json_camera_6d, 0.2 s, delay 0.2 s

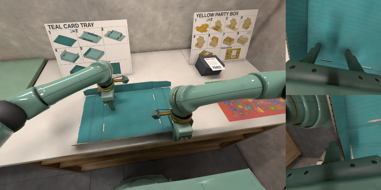R 135 177 471, 4 80 59, -13 -59 80, 0. L -155 37 595, 0 60 80, 14 79 -60, 69. Base. Head -8 53. Camera 1292, 0 -60 -80
{"right": {"position": [0.135, 0.177, 0.471], "rotation": [-0.991, 0.111, -0.079, -0.130, -0.586, 0.800], "gripper": 0.000}, "left": {"position": [-0.155, 0.037, 0.595], "rotation": [0.990, -0.116, 0.084, 0.143, 0.790, -0.596], "gripper": 0.069}, "base": [0.000, 0.000, 0.000], "head": [-0.138, 0.924]}

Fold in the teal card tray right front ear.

{"right": {"position": [0.137, 0.128, 0.511], "rotation": [-0.991, 0.116, -0.073, -0.127, -0.580, 0.805], "gripper": 0.000}, "left": {"position": [-0.155, 0.044, 0.599], "rotation": [0.990, -0.116, 0.084, 0.143, 0.787, -0.600], "gripper": 0.070}, "base": [0.000, 0.000, 0.000], "head": [-0.140, 0.924]}
